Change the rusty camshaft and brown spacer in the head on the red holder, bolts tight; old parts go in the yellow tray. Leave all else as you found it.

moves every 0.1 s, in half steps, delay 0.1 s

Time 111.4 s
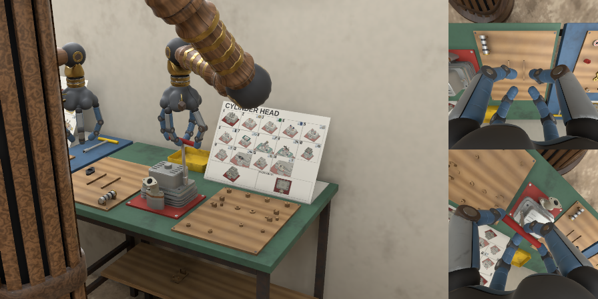C521 R467645644500600500411500546103t500438678i514500679m500561678r487500678e517575552 L377654677500600500404500473041t500530678i531500678m500470678r470500678e301575606

R506496496500398500500
R508496498500400500500
R510496500500400502500e530454520
R508496500500402502500e526452522
R506496502500404500500e520456522
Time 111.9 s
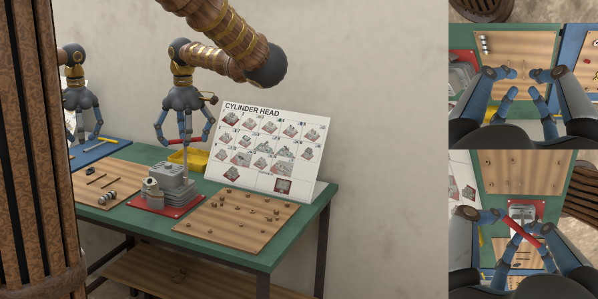C521 R469645644500600500412500453103t500438678i514500679m500561678r487500678e525563557 L377654677500600500404500473041t500530678i531500678m500470678r470500678e301574606

R506496502500404500500
R504496504500404500500
R502496504502404500500
R502496504502404500500e510458524
R502496506500412500500
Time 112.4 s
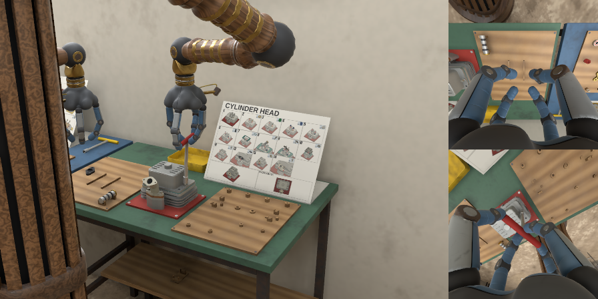C521 R470645646500600500486500401103t500438678i514500679m500561678r487500678e529552562 L377654677500600500404500473041t500530678i531500678m500470678r470500678e301574606

R500496502500454500500
R498492498502496502500
R500488496502508502500
R502484496502512500500
R500488492500544500500
